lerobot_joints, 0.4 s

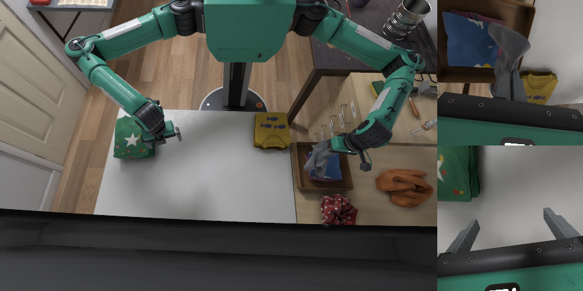R joints 91 61 -90 111 -89 91 -147, 538 -319 181, -1 -1 -100, -29 96 -1, 110. L joints 75 61 -70 101 95 -89 -141, 576 330 172, -1 -24 -97, 0 -97 24, 3. Torso joints 600. Base. Camera 865 -86 970, -37 -2 -93, -2 100 -1
{"right_j1.pos": 91.5, "right_j2.pos": 60.8, "right_j3.pos": -90.1, "right_j4.pos": 111.0, "right_j5.pos": -89.1, "right_j6.pos": 91.2, "right_j7.pos": -146.6, "right_grip.pos": 100, "left_j1.pos": 74.6, "left_j2.pos": 61.3, "left_j3.pos": -70.4, "left_j4.pos": 101.2, "left_j5.pos": 95.1, "left_j6.pos": -88.8, "left_j7.pos": -141.5, "left_grip.pos": 3, "t1.pos": 600.1, "forward.pos": 0.0, "left.pos": 0.0, "turn_left.pos": 0.0}

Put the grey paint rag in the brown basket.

{"right_j1.pos": 91.5, "right_j2.pos": 60.8, "right_j3.pos": -90.1, "right_j4.pos": 111.0, "right_j5.pos": -89.2, "right_j6.pos": 91.3, "right_j7.pos": -146.6, "right_grip.pos": 100, "left_j1.pos": 68.7, "left_j2.pos": 64.9, "left_j3.pos": -69.1, "left_j4.pos": 98.0, "left_j5.pos": 99.1, "left_j6.pos": -82.1, "left_j7.pos": -150.1, "left_grip.pos": 4, "t1.pos": 600.1, "forward.pos": -0.1, "left.pos": 0.1, "turn_left.pos": 0.0}
